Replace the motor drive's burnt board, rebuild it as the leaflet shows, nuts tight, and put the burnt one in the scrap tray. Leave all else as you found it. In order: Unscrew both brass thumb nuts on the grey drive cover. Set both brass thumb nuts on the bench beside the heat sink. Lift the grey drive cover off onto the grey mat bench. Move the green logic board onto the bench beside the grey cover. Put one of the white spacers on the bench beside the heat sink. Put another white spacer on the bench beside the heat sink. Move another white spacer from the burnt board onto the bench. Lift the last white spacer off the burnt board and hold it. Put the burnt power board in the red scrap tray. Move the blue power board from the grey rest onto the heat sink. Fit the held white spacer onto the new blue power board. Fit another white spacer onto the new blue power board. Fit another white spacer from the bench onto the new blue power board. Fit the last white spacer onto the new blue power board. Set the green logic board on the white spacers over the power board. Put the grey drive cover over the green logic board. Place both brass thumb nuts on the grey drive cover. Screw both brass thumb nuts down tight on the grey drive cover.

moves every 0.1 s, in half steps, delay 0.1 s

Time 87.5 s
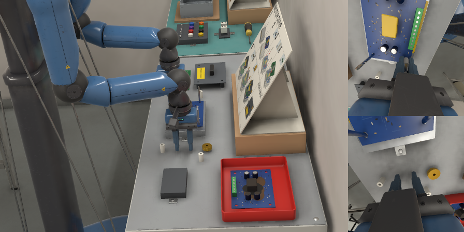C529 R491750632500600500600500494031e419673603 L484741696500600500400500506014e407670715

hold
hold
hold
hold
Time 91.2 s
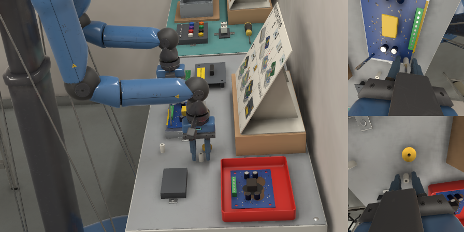C529 R504750616500600500600500494031e427673604 L484741696500600500400500506031e407670715

hold
hold
hold
hold
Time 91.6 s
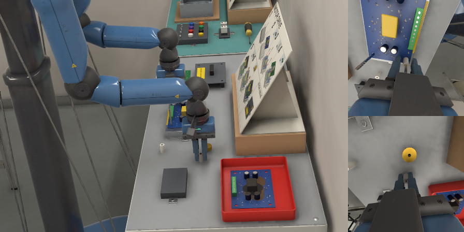C529 R504750616500600500600500494013e427673604 L484741696500600500400500506031e407670715

hold
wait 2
R500496500 L500470500
R500486500 L500442500
R499458502 L500428500
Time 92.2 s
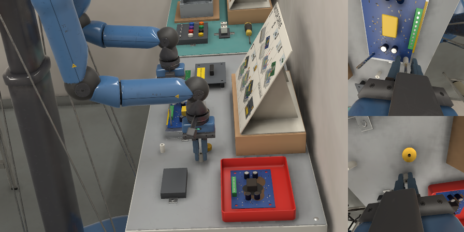C529 R504750616500600500600500494013e427673604 L484739696500600500400500506031e407670715

R499428506 L502426504
R500410516 L516446519
R499406528 L538472537
R501414548 L557490556
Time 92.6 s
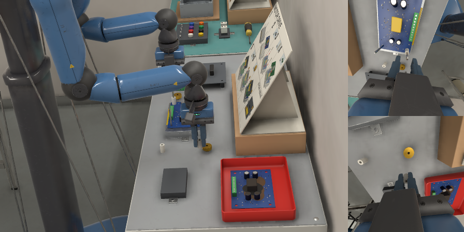C529 R504736618500600500600500494013e425673604 L485724698501600500400501506031e407670714

R503428568 L567500567
R503452586 L571514569
R501476599 L567530567
R500492603 L552556553
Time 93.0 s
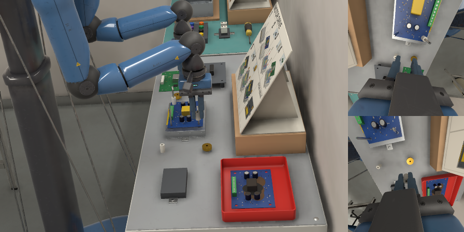C529 R504720632500600500600500494013e429672606 L499724711500600500400500506031e420673709

R500498600 L536576536
R498506583 L518572520
R500514561 L506556509
R500512531 L502530501
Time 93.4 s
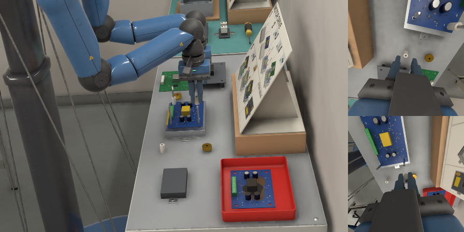C529 R504720653500600499600500494013e436671613 L508739720500600500400500506031e429673710

R499506509 L499510497
L499500497500500500500
L498500499
hold
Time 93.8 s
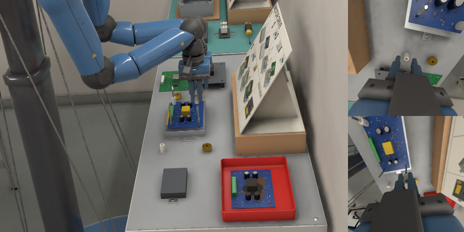C529 R504721657500600500600500494013e437670614 L508742720500600500400500506031e430673710

hold
hold
R500508500 L498518499
R500516500 L498536499
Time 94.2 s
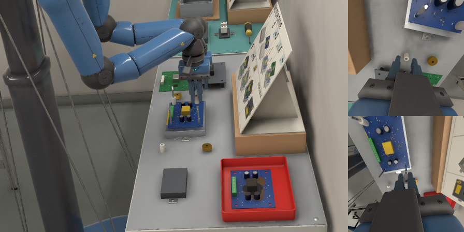C529 R504721657500600500600500494013e437670614 L508743720500600500400500506031e430673710

R500518500 L498534499
R500514500 L500522500
R500508500 L500510500
hold
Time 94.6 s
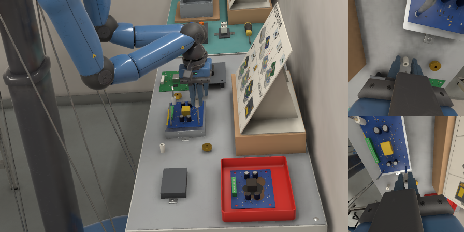C529 R504725657500600500600500494013e437670614 L508749720500600500400500506031e430673710

hold
L500500500
R500504500
R500524500
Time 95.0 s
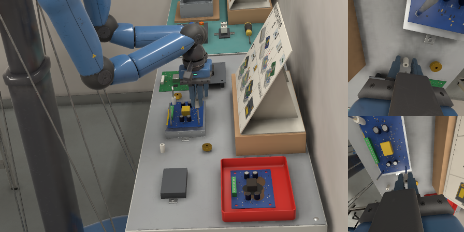C529 R504725657500600500600500494013e437671614 L508750720500600500400500506031e431673710

R500546500
R500560500
R500562500
R500544500
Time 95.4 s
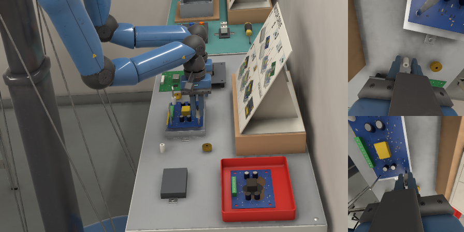C529 R504736657500600500600500494013e437670614 L508750720500600500400500506031e431673710

R498526499
R498512499
hold
hold
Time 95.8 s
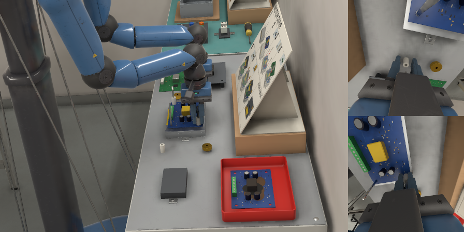C529 R504741657500600500600500494013e437670615 L508750720500600500400500506031e431673710

R500500500500500500518 L500500500500500500469
hold
hold
hold
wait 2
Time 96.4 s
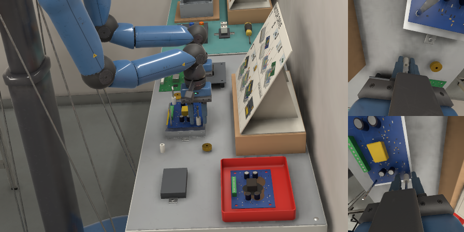C529 R504741657500600500600500494031e437670615 L508750720500600500400500506015e431673710

hold
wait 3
R500472500 L500494500
R500442500 L500486500
R500426500 L498460499
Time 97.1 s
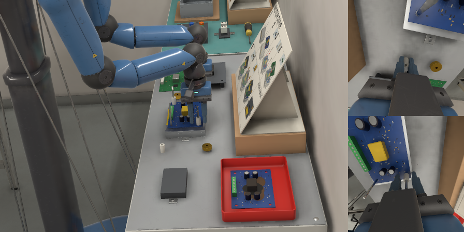C529 R504739657500600500600500494031e437670614 L508749720500600500400500506014e430673710

R495428497 L498432496
R476448481 L499414490
R455472463 L498408480
R432490447 L498412461
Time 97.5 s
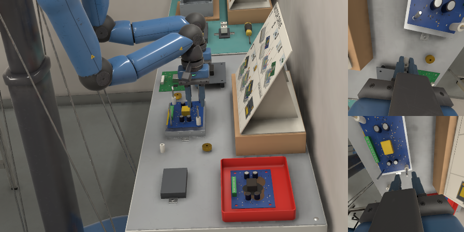C529 R502725655500600500600500494031e434671613 L508736719500600500400500506014e428673710

R419500437 L497426444
R415512432 L495454424
R420526435 L495482412
R433554448 L496504422
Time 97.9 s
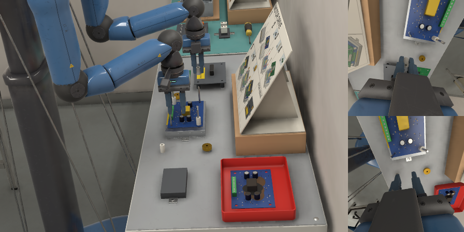C529 R486724642500600500600500494031e417673602 L507721707500600500400500506014e428673710

R453576462 L497514444
R471574478 L500512469
R489558491 L502506492
R498532499
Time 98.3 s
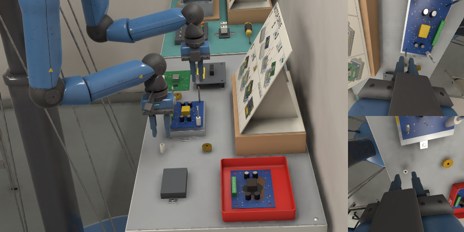C529 R474738633500600500600500494031e405672595 L506722695500600500400500506014e428673710

R500510500 L500502500
hold
R500500500
hold
